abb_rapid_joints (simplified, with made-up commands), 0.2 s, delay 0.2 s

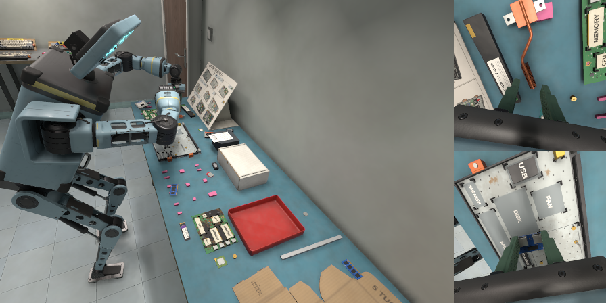R joints 112 -5 -81 83 79 -99 -3, 445 112 68, 1 0 -100, 100 1 1, 38. L joints 132 64 -108 84 96 -83 -89, 541 466 64, -1 -1 -100, -95 31 0, 37. Torso joints 351. Base. Camera 343 -1006 713, 31 75 -58, 94 -32 9
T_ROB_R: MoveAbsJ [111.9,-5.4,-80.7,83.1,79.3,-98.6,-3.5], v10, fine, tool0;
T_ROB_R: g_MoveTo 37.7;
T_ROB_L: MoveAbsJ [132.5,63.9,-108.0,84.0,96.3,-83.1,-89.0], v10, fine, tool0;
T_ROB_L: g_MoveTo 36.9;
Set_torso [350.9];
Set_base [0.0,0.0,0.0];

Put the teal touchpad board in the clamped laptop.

T_ROB_R: MoveAbsJ [111.8,-5.1,-80.7,83.5,79.3,-98.6,-3.4], v200, fine, tool0;
T_ROB_R: g_MoveTo 27.7;
T_ROB_L: MoveAbsJ [132.6,63.8,-108.0,84.2,96.3,-83.2,-88.7], v300, fine, tool0;
Set_base [18.1,51.2,4.7];
